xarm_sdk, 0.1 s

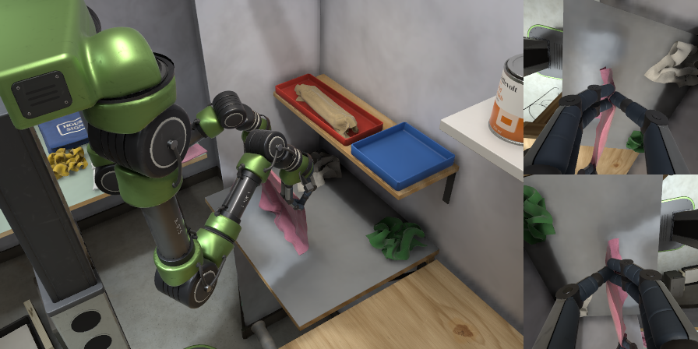R 468 -73 1089, 7 -1 -100, -100 7 -7, 0, tips 0 -5 144, 12 4 147, -12 4 146. L 468 131 1088, 6 0 -100, 99 13 6, 0, tips 0 8 144, 12 -4 146, -12 -4 146. Base. Camera -50 -884 1997, 35 68 -64, 86 -50 -7
right.set_servo_cartesian([467.6, -73.2, 1089.0, -176.2, 0.0, -94.3])
right.set_gripper_position(0)
right.move_thumb(0.0, -4.6, 144.2)
right.move_index(11.5, 3.7, 146.5)
right.move_middle(-11.5, 4.0, 145.9)
left.set_servo_cartesian([468.4, 130.9, 1087.6, 176.4, 0.3, 97.7])
left.set_gripper_position(0)
left.move_thumb(0.0, 7.7, 144.3)
left.move_index(11.5, -3.7, 145.9)
left.move_middle(-11.5, -3.7, 145.9)
base.move(0.0, 0.0, 0.0)

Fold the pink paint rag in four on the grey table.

right.set_servo_cartesian([488.6, -73.3, 1071.4, -176.6, 0.3, -93.3])
right.move_thumb(0.0, 14.6, 133.6)
right.move_index(11.5, -12.7, 138.0)
right.move_middle(-11.5, -11.5, 138.0)
left.set_servo_cartesian([488.7, 131.5, 1069.9, 176.9, 0.2, 97.3])
left.move_thumb(0.0, -11.5, 134.5)
left.move_index(11.5, 11.0, 138.2)
left.move_middle(-11.5, 10.6, 138.7)
base.move(0.1, -0.1, 0.0)
